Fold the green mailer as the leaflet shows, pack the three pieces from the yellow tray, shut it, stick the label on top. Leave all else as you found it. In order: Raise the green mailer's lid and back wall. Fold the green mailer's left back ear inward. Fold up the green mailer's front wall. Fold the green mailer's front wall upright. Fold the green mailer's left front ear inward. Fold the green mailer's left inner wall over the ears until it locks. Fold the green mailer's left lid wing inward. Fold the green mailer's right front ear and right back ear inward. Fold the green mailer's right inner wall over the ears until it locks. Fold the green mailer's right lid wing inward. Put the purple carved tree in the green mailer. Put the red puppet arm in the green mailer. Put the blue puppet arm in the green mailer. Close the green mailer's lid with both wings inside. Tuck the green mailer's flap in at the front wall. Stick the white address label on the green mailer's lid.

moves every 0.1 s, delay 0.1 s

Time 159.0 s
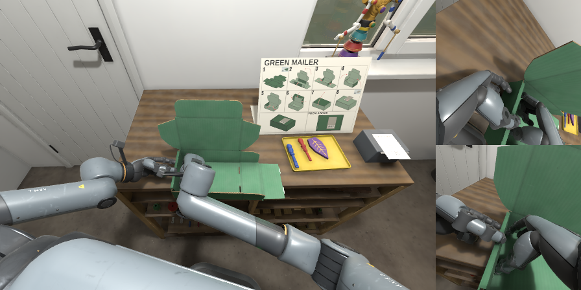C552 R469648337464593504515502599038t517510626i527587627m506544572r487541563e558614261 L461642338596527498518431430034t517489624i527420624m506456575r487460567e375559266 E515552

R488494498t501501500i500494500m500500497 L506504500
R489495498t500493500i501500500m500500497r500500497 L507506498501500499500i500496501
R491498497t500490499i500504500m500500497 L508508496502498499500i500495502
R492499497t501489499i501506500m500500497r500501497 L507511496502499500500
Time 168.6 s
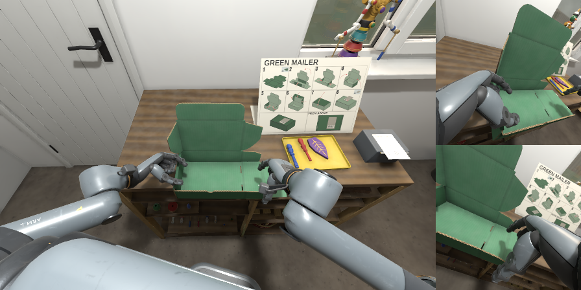C552 R534631318479598503513500599062t517493623i528600625m506544575r487541566e606601229 L472633327578562491496490401030t517485624i526422625m506456575r487460567e376573245 E515552

L517502501506503517500
L515504504503501517500
L514504506500498518500e508521522
L512505508499497518500e509521528
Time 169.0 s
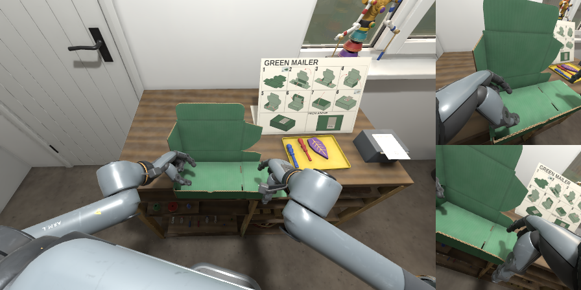C552 R534631318479598503513500599062t517493623i528600625m506544575r487541566e606601229 L478635329559580493496495400030t517485624i526422625m506456575r487460567e380584250 E515552

L511505508499497518500e512522532
L512506507498496518500e516523535
L511510508495496515500
L510516510492495512500
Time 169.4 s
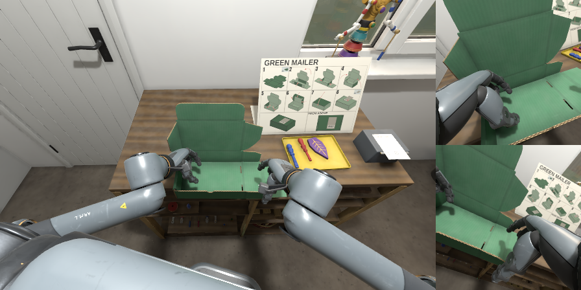C552 R534631318479598503513500599062t517493623i528600625m506544575r487541566e606601229 L483639332537592493503491400030t517485624i526422625m506456575r487460567e387594264 E515552

L507520510489495507500
L506522509486494503500
L504521506488495501500
L502519504494498500500
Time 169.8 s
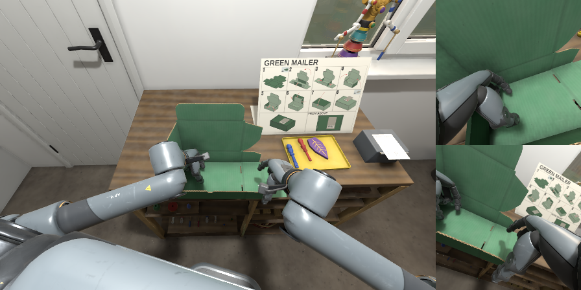C552 R534631318479598503513500599062t517493623i528600625m506544575r487541566e606601229 L486648335532593479512474404030t517485624i526422625m506456575r487460567e395600273 E515552

L500518502498499500500
L500518500
L499518497
L499517496i500494502
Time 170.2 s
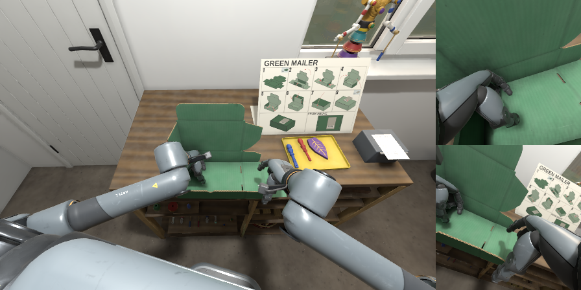C552 R534631318479598503513499599062t517493623i528600625m506544575r487541566e606601230 L486652338533593481512476404027t517485624i526427623m506456575r487460567e397602274 E515552

Li501492502
L499516494495500501500i501490502
Li501488503
Li501487503
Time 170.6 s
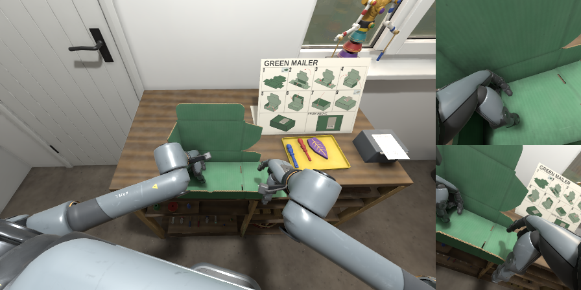C552 R534631318479598503513499599062t517493623i528600625m506544575r487541566e606601230 L486652338533593481513476404027t517486624i526428623m506456575r487460567e397602274 E515552

Li501486503
R500500503 Li501485502
R500501504 Li501483502
R501501504 Li501482501
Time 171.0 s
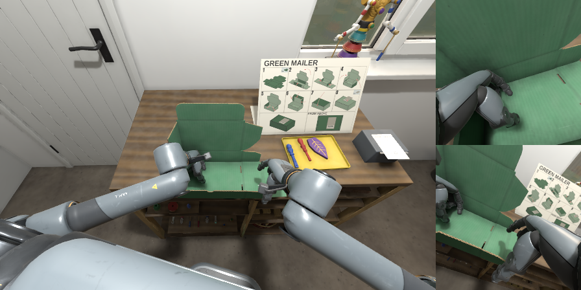C552 R534631319479598503513499599062t517493623i528600625m506544575r487541566e606601230 L486651338533593482513476404027t517486624i526428624m506456575r487460567e397602274 E515552

Li502481501
Li502481501
Li502480501
R500504503t500503501i500497501 Li502479501
R502513503499501500500t500512502i499489502m500500499r500500499 Li502478500
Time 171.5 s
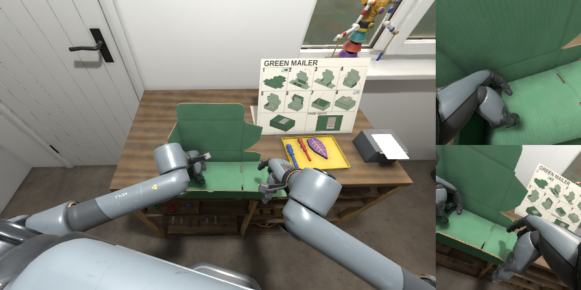C552 R535631319479598503513499599062t517493623i528600625m506544575r487541566e606601231 L486651338533593482513476404028t517486624i526427625m506456575r487460567e397602274 E515552

R503522504498502500500t500503500i500497500m500499500r500500501 Li502477500
R502528509499501502500t500510501i499491501m500500499r500500499 Li502477500
R502527517500500504500t500496499i501505499m500500501r500499500 Li502477500
R502517528500500506500t500496499i501503499r500500501 Li502476500
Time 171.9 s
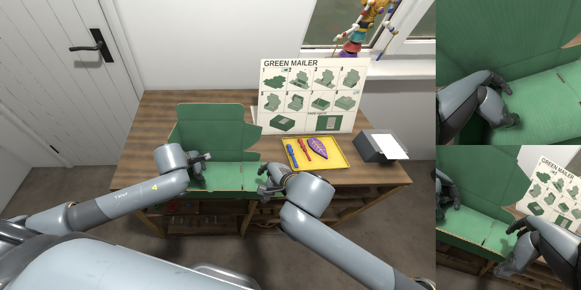C552 R535638320478598503514500599051t517500624i528592626m506544574r487541566e605603229 L486651338533593481513476404028t517485624i526425625m506456575r487460567e397602274 E515552

R499506536500500507500r500500501
R491501536500501505500e492503527 Li502475499
R483500531500501503500 Li502475499
R480500523 Li502474499
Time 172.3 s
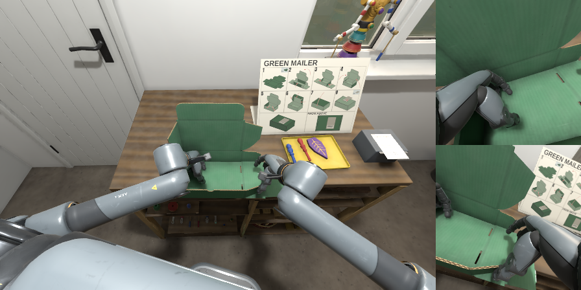C552 R533642334470595503515501599058t516495623i528595625m506544575r487540567e601605240 L486651338533593482513476404029t517486624i526425625m506456575r487460567e396602274 E515552

R485501515500499500500
R501502509500498500500t502502501 Li502473499
R518502507499496500500
R530503507499494500500 Li503472498
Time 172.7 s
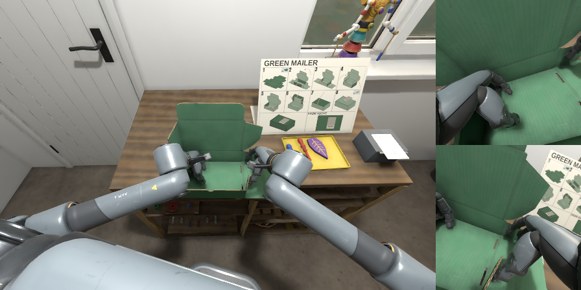C552 R530642339469595502512501599058t517495623i528595625m506544575r487540567e601604243 L486651337533593481512476404029t517486624i526424625m506456575r487460567e397602274 E515552

R536503508500492500500
R538505510500491500500t500501500 Li503472498
R534504517499491500500t499500500 Li503472498
R519504530499492500500 Li503472498
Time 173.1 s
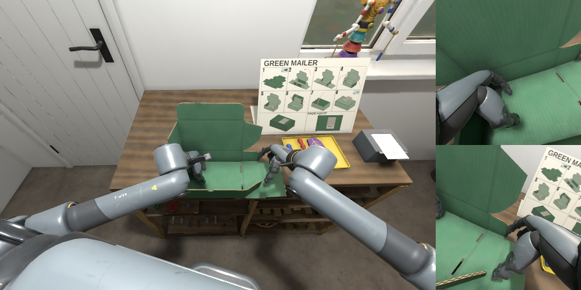C552 R545643342470595498499501600056t517497624i528595625m506544575r487540567e609596242 L486651337533593481512476404029t517486624i526423625m506456575r487460567e396602274 E515552

R504504537500492500500
R492504530500488499500
R485503518500486498500
R484503509500487499500
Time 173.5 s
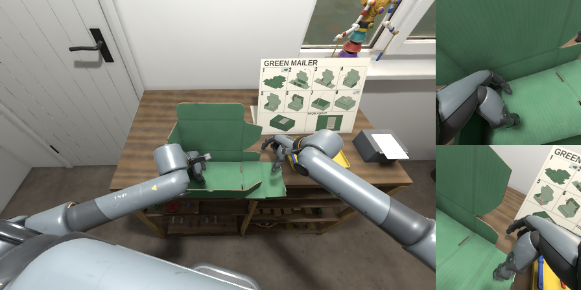C552 R547643352471595494486501599056t517497624i528595625m506544575r487540567e608593251 L486651337533593481512476404029t517486624i526423624m506456575r487460567e397602274 E515552

R487502505500490499500
R494502503500494499500
hold
hold
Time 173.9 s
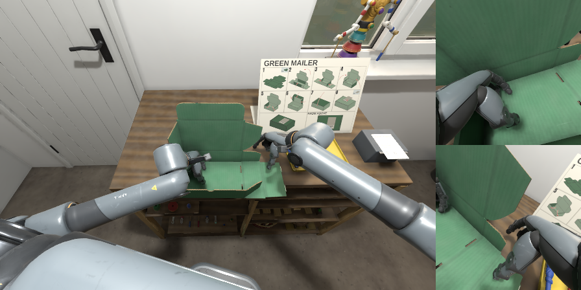C552 R542644354474596491471501596056t517497624i528595625m506544575r487540567e606591257 L486651337533593481512476404029t517486624i526423624m506456575r487460567e397602274 E515552

hold
R500502504
R500502500e503498499
R500502490499501501500e507498490
R499501479
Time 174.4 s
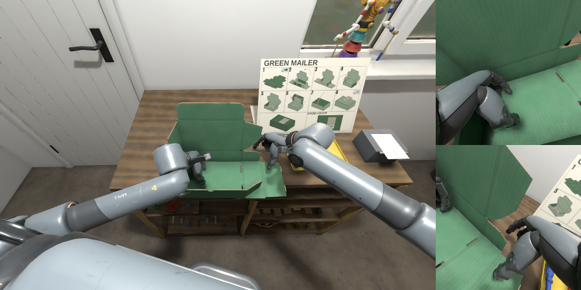C552 R542643351473596491471501596056t517497624i528595625m506544575r487540567e608591255 L486651337533593481512476404029t517486624i526423624m506456575r487460567e397602274 E515552

R496500472499503501500
R492500471499505501500
R486500477499509501500
R481500485499513501500
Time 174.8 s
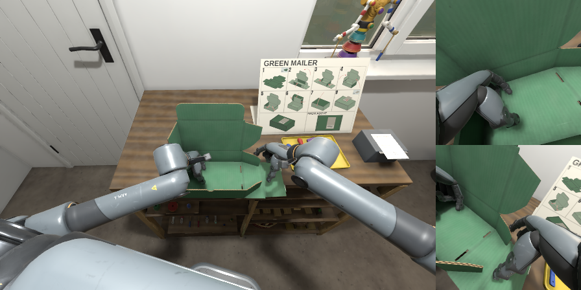C552 R539643340472596492477501597056t517497624i528596625m506544575r487540567e610592247 L486651337533593481512476404029t517486624i526423624m506456575r487460567e396602274 E515552

R480500493499517501500
R481501498500518501500
R480502499500518501500i500501500
R477501499499515501500
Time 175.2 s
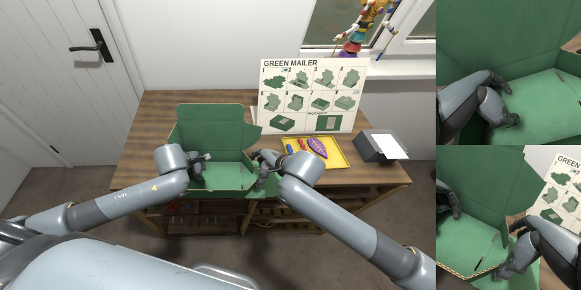C552 R530642335469595501506501600056t516497624i528595625m506544575r487540567e601604241 L486651337533593481513476404029t517486624i526423624m506456575r487460567e396602274 E515552

R470501502499509500500
R465501505500504500500t502499500
R467501505t503498499i500502500e481509516
R475502504t504498499
